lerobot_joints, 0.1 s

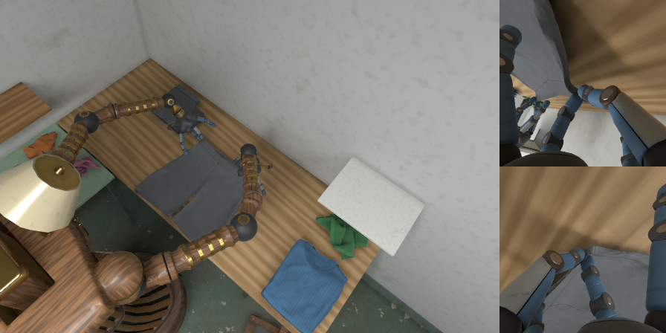R joints 26 87 -104 69 -92 72 53, 853 -162 880, 9 0 -100, -98 17 -8, 0, tips 0 -9 181, 129 0 171, 1 7 182, -115 0 177. L joints 42 76 -94 65 -65 61 99, 853 203 882, 11 -62 -78, 8 79 -61, 0, tips 0 3 178, 116 0 177, -1 -15 176, -116 0 177. Torso joints 323. Base. Camera 134 -649 2520, 41 28 -87, 64 -77 6
{"right_j1.pos": 26.3, "right_j2.pos": 86.7, "right_j3.pos": -103.7, "right_j4.pos": 68.6, "right_j5.pos": -91.7, "right_j6.pos": 72.2, "right_j7.pos": 53.4, "right_grip.pos": 0, "right_thumb_x.pos": 0.0, "right_thumb_y.pos": -9.4, "right_thumb_z.pos": 180.9, "right_index_x.pos": 129.1, "right_index_y.pos": 0.0, "right_index_z.pos": 171.1, "right_middle_x.pos": 0.8, "right_middle_y.pos": 7.4, "right_middle_z.pos": 182.4, "right_ring_x.pos": -115.0, "right_ring_y.pos": 0.0, "right_ring_z.pos": 177.0, "left_j1.pos": 42.5, "left_j2.pos": 75.7, "left_j3.pos": -94.3, "left_j4.pos": 64.8, "left_j5.pos": -65.2, "left_j6.pos": 61.0, "left_j7.pos": 98.9, "left_grip.pos": 0, "left_thumb_x.pos": 0.0, "left_thumb_y.pos": 3.2, "left_thumb_z.pos": 177.9, "left_index_x.pos": 115.6, "left_index_y.pos": 0.0, "left_index_z.pos": 177.1, "left_middle_x.pos": -1.2, "left_middle_y.pos": -15.4, "left_middle_z.pos": 176.4, "left_ring_x.pos": -115.6, "left_ring_y.pos": -0.1, "left_ring_z.pos": 176.9, "t1.pos": 322.5, "forward.pos": 0.0, "left.pos": 0.0, "turn_left.pos": 0.0}

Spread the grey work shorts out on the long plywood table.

{"right_j1.pos": 26.0, "right_j2.pos": 86.5, "right_j3.pos": -103.6, "right_j4.pos": 67.7, "right_j5.pos": -91.5, "right_j6.pos": 72.2, "right_j7.pos": 52.8, "right_grip.pos": 0, "right_thumb_x.pos": 0.0, "right_thumb_y.pos": 25.8, "right_thumb_z.pos": 154.2, "right_index_x.pos": 129.3, "right_index_y.pos": 0.0, "right_index_z.pos": 170.5, "right_middle_x.pos": -0.4, "right_middle_y.pos": -45.5, "right_middle_z.pos": 139.9, "right_ring_x.pos": -115.1, "right_ring_y.pos": 0.0, "right_ring_z.pos": 176.9, "left_j1.pos": 41.9, "left_j2.pos": 75.5, "left_j3.pos": -94.3, "left_j4.pos": 63.8, "left_j5.pos": -65.0, "left_j6.pos": 61.3, "left_j7.pos": 98.6, "left_grip.pos": 0, "left_thumb_x.pos": 0.0, "left_thumb_y.pos": -25.9, "left_thumb_z.pos": 154.9, "left_index_x.pos": 115.5, "left_index_y.pos": 0.0, "left_index_z.pos": 177.2, "left_middle_x.pos": 0.3, "left_middle_y.pos": 23.3, "left_middle_z.pos": 146.9, "left_ring_x.pos": -115.3, "left_ring_y.pos": -0.1, "left_ring_z.pos": 177.1, "t1.pos": 322.6, "forward.pos": -0.2, "left.pos": 0.0, "turn_left.pos": 0.0}
